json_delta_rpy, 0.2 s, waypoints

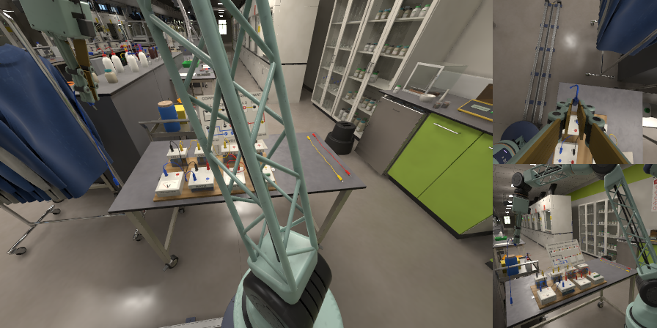R 799 -4 481, 16 15 -97, 68 -74 0, 12. Base. Camera 31 141 645, 46 -62 -63, -80 -60 0

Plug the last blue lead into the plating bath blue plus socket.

{"arm": {"position": {"x": 10.9, "y": 11.4, "z": -50.3}, "rotation": {"roll": 0.6, "pitch": -0.8, "yaw": 1.5}, "grip": 0.00}, "base": {"forward": 0.1, "left": 0.1, "turn_left": 0.0}}
